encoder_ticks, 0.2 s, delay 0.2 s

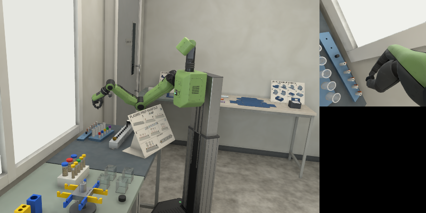R joints 36 29 92 -96 -4, 579 -440 221, -16 -41 -90, 96 -27 -5, 2, tips 15 34 124, 17 58 125, 7 45 63, -10 43 56. Torso joints 786. Base. Camera 1048 1674 803, -41 -87 -25, -91 41 6
2453,2381,3098,953,2000,2,15,34,124,17,58,125,7,45,63,-10,43,56,786,0,0,2048

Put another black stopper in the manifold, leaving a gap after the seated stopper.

2313,2479,3282,907,2192,0,18,45,121,18,46,121,7,45,63,-10,43,56,786,0,0,2048
